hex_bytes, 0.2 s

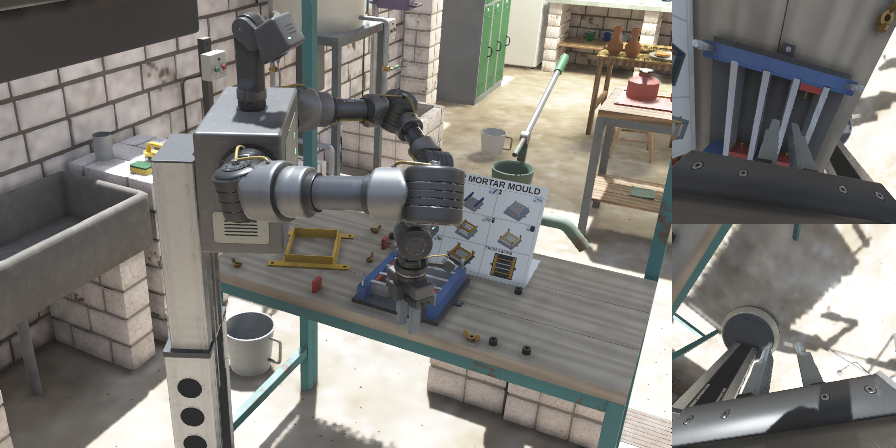R 163 862 1297, 0 100 0, 50 0 -87, 32. L 252 952 1747, 2 100 0, -46 1 -89, 14. Base. Camera 1933, 0 43 90, 100 -1 0

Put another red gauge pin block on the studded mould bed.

800800800800800800B5C64068B77E8138307F0DF8800800800
